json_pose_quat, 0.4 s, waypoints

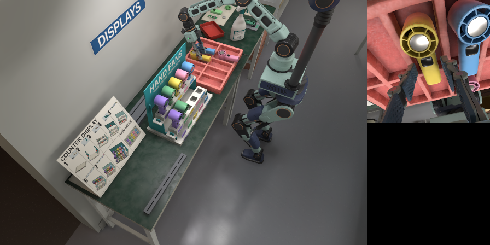R 514 80 79, -44 -2 -90, 2 -100 1, 48. Base. Camera -24 1387 1266, 27 -52 -81, -89 -45 0
{"arm": {"position": [0.514, 0.080, 0.079], "rotation": [0.008, 0.974, 0.007, -0.225], "gripper": 0.048}, "base": [0.000, 0.000, 0.000]}

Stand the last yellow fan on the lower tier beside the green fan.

{"arm": {"position": [0.510, 0.079, 0.069], "rotation": [0.007, 0.974, 0.007, -0.225]}}
